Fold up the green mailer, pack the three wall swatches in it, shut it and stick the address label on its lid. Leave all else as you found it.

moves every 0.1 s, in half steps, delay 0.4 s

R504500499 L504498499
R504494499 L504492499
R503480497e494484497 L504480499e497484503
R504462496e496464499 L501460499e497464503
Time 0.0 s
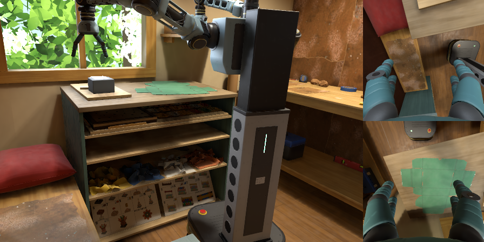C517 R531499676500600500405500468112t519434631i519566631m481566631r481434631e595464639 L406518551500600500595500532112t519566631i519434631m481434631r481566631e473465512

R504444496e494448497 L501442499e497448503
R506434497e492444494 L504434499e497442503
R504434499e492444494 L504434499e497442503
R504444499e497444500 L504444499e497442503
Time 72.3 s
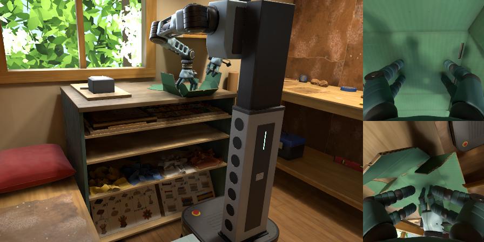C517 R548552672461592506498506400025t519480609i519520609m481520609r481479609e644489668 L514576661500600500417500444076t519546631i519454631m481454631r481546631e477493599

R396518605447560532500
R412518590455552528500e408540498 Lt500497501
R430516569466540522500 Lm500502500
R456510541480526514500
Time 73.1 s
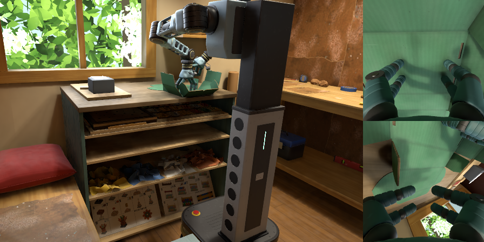C517 R518555706431572492452447430025t519480609i519520609m481520609r481479609e621500670 L514575660500600500417500445076t519546631i519454631m481453631r481546631e477493599

hold
hold
hold
hold
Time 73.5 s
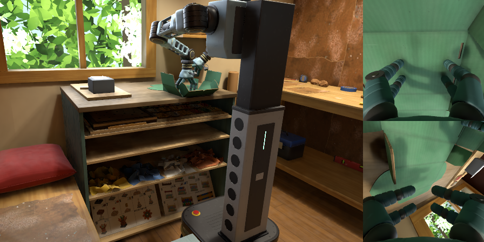C517 R517556707430571493450444434025t519480609i519520609m481520609r481479609e618502670 L514575660500600500417500445076t519546631i519454631m481454631r481546631e477493599

R496500499
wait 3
Li500498500
hold
R496508504
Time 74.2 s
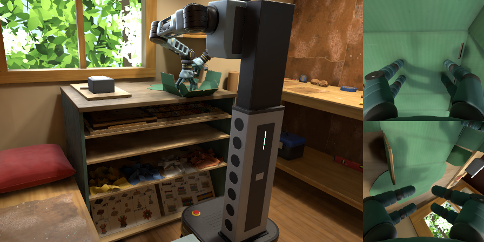C517 R516556707430571493450444433025t519480609i519520609m481520609r481479609e618502670 L514575660500600500417500445076t519546631i519454631m481454631r481546631e477493599

R489518511500498500500
R483536520
R479554524
R486556517503498500500 Lt500497501i500497501
R497540500
R509512483
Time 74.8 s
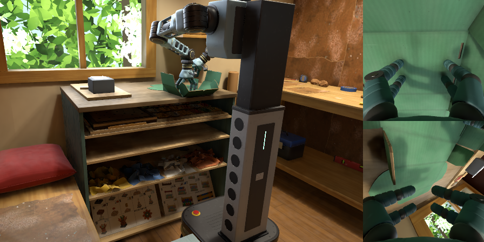C517 R516557708430571493451444433025t519480609i519520609m481520609r481479609e617502670 L514576660500600500417500445076t519546631i519454631m481454631r481546631e477493599

R520484469503500500500
R529466461503500503500
R533460451503500503500e579476512 Li500498500
R537464444
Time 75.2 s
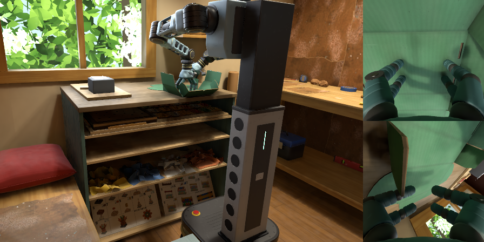C517 R514565710430571493452445432025t519480609i519520609m481520609r481479609e609506667 L514575660500600500417500445076t519546631i519454631m481454631r481546631e477493599

R539472440501502501500t500500499
R540480435501502501500
R539488434503500503500 Lr500501500
R539500434 Li500501500r500499500
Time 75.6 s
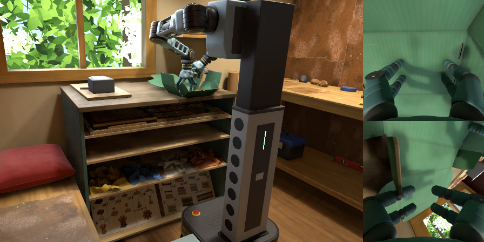C517 R517559705429570495452446431025t519479610i519520609m481520609r481479609e619504669 L514575660500600500416500445076t519546631i519454631m481454631r481547631e477493599

R539514434500500503500
R534522438500500503500 L497510497i500502500r500498500
R527528448t500498502 L497490497m500502501r500498500
R519530462t500497503 L497476497t500492493i500510491m500513487r500491492
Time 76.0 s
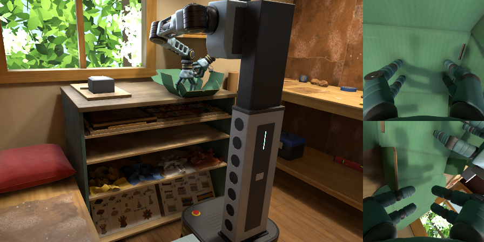C517 R524555696428569497453447429024t519480608i519520609m481520609r481479609e631501669 L514576660500600500416500445079t519546631i519452631m481454631r481549631e477493599

R510528476t500495503 L499468499503500497500t500487484i500514486m500515484r500487486
R506526483t500494504 L501454493510500490500t500486482i500517483m500514483r500483483
R504526487t500492504 L507434482523502480500t500489486i500513486m500510487r500486485e437462453
R503526492t500491505 L510414462537502469500t500492491i500510490m500508491r500490490e407458417
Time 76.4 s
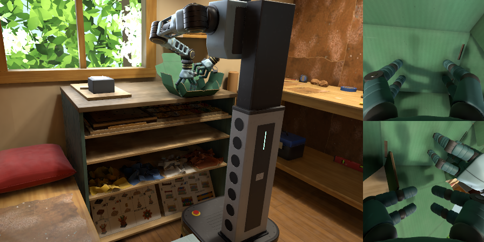C517 R529556687428570498452449428021t518483607i519520609m481520609r481479609e639499668 L514575660500600500416500445075t518544631i519453631m481455631r481548631e477493599

R501526493e503508497 L510406439548504461500t500492495i500508493m500508494r500491493e391466375
Rt501490505 L508416417553504454500t500500499i500500499m500500499r500499500
Rt501489506 L504436401556506451500t500495497i500508496m500508496r500491496
Rt500489506 L505464405551506455500t500497500i500503499m500503500r500498499
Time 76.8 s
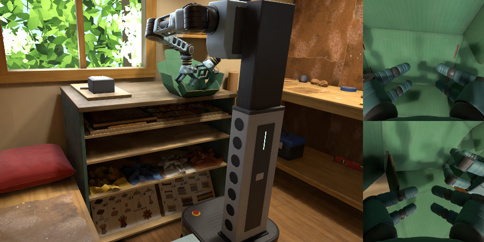C517 R531557685429570498452449429020t518484607i519520609m481520609r481479609e641499667 L515567658506600507417509446041t519528613i519471614m481472613r481529614e472490596

R494522500t499489506 L511492428544504462500
Rt499488506 L512508458530502473500t500498499i500504498m500503499r500495498
L509512480516502485500t500499500i500501500m500500501r500499500
Rt502489507 L504508496t500501500
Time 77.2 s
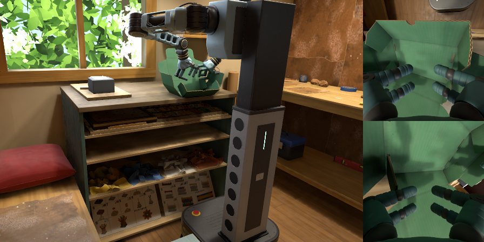C517 R532557684429571499451450429022t520482607i519520609m481520609r481479609e642498667 L517554646528589535421542455029t518523609i519477609m481478609r481522610e455486574

Lt500501501m500499501
hold
Rt501493505
Rt501495503
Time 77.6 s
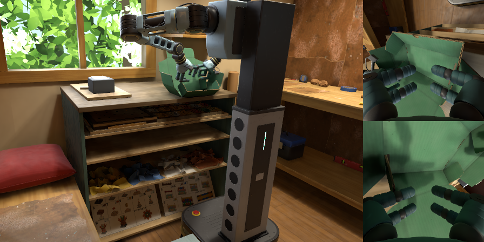C517 R532557684429571499451450429025t516479608i519520609m481520609r481479609e642498667 L519554638541577549428560465024t518520609i519480608m481480609r481520609e450490556

Rt500496502
Rt500498501 L500498497
Rt500499501 L500498497
Rt501500501
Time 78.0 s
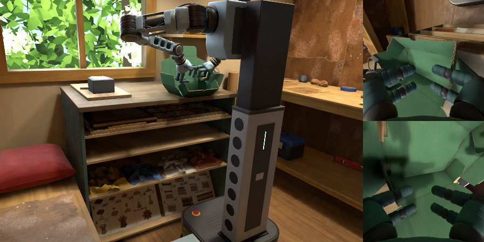C517 R531559684429570498452449429030t518474612i519520609m481520609r481479609e641499667 L519554639541577548428560465025t518521609i519480609m481480609r481520609e450490555

Rt501501500 L500500497
Rt501501500
Rt500501500
Rt500501500
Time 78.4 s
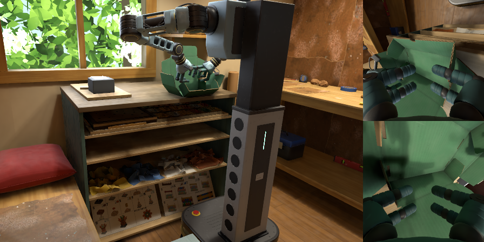C517 R531559684428570497452448429029t518475612i519520609m481520609r481479609e642499667 L519554638541577548428560465025t518521609i519480609m481480609r481520609e450490555

hold
Rt500500499
hold
R499504499500500503500
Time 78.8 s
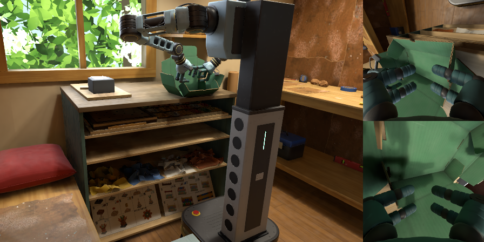C517 R531559684428569497453448429026t520478611i519520609m481520609r481479609e642499667 L518554638541577548428560465025t518521609i519480609m481480609r481520609e450490554

hold
Rt499498501
hold
hold
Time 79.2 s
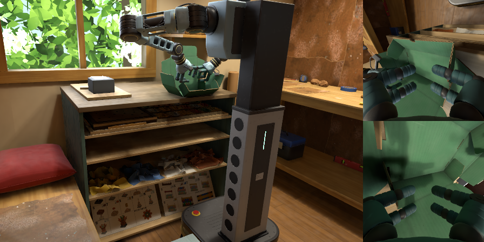C517 R531559684428569497453447429024t520480609i519520609m481520609r481479609e642500666 L518554638541577548428560465025t518521609i519480609m481480609r481520609e450490554

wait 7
Rt500498502
hold
hold
hold
hold
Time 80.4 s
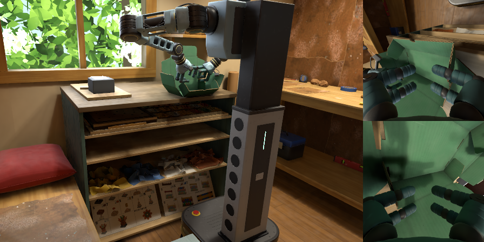C517 R531559684427569497453447429025t519479609i519520609m481520609r481479609e642500666 L518554638541577548428560465025t518521609i519480609m481480609r481520609e450490554

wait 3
Rt499498501
hold
hold
L501504507
L498510516500498500500
L493514527499498499500
L486514534497498497500
L477512539492498494500
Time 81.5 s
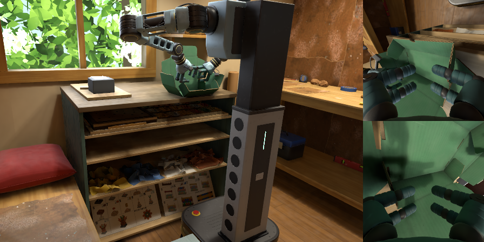C517 R531559684427569497453447429025t518479609i519520609m481520609r481479609e642500666 L518554638541577548428560465025t518521609i519480609m481480609r481520609e450490554

L471510545489500491500
Rt501499501 L468514548486500491500
L468518551486500489500e512502544
L470524549486500489500
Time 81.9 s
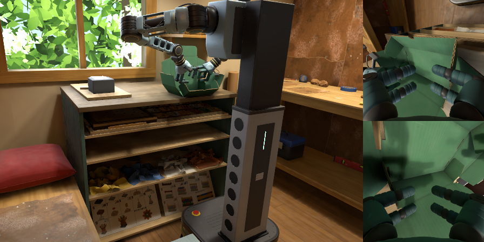C517 R531559684427569497453447429025t518479609i519520609m481520609r481479609e642500666 L517556642541577548429561464025t518521609i519480609m481480609r481520609e450491557

L473528546486500489500t500503502
L478532541489500489500
L484534532492500491500t500504502
L490530518t500503502
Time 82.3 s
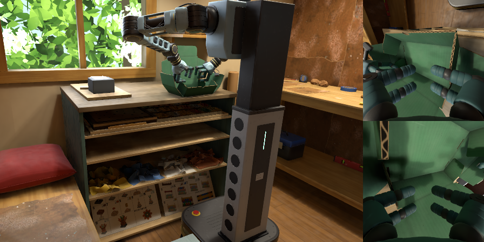C517 R531559684427569497453447429025t518479609i519520609m481520609r481479609e642500666 L513557649545579542431561460023t518519608i519480609m481480609r481520609e452490563

R499500499t500498501 L496526507t500504502
R499484499 L499520501500498497500t500504503
R499466499t500493501i500505501m500505501r500495501
R500460500t500482510i500518511m500518511r500483511 Lr500504503
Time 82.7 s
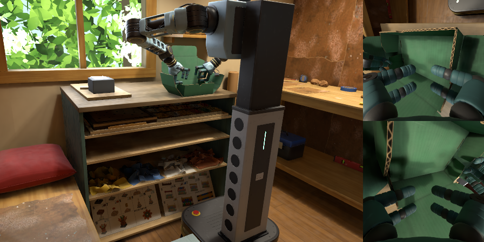C517 R531559684427569497453447429024t519480609i519520609m481520609r481479609e642500666 L509561656549579536435561455023t518519608i519480609m481480609r481520609e454493569

R506462500497500500500t500486509i500517511m500516510 Lr500506504
R530458499490500496500t500490507m500513508 Lr500507505
R559448501485498493500 Lt501504503r500508506
R589442508476498490500t500499501
